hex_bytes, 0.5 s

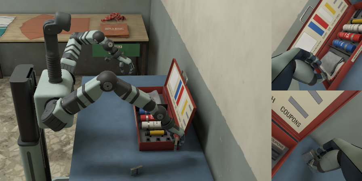R 231 1032 1227, 0 100 1, 100 0 -7, 6, tips 13 30 104, 16 49 105, 3 48 105, -10 46 102. L -29 907 1708, 9 100 -1, -99 9 9, 23, tips 13 -21 104, 18 -57 105, 3 -57 105, -11 -57 103. Base. Camera 1132, 1 52 86, 100 -3 0

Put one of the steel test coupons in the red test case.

A376B07D47FD805574FFF800800800800800800800800800800800800800800800800800800B72800800800800800800800800800800800800800800800
